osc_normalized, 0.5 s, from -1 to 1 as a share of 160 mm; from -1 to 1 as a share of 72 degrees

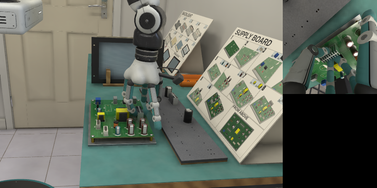R 495 -220 47, -5 -1 -100, -100 0 5, 13, tips 0 -14 146, 100 -32 140, 7 13 146, -7 13 146, -89 -29 145. Base. Camera 366 -926 376, 17 92 -36, 99 -16 7

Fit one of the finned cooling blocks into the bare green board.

[0.004, 0.003, 0.053, 0.000, 0.000, 0.000, 0.72, 0.000, -0.048, 0.013, 0.000, 0.000, 0.000, 0.035, 0.047, 0.011, -0.029, 0.044, 0.012, 0.000, 0.000, 0.000, 0.000, 0.000, 0.000]
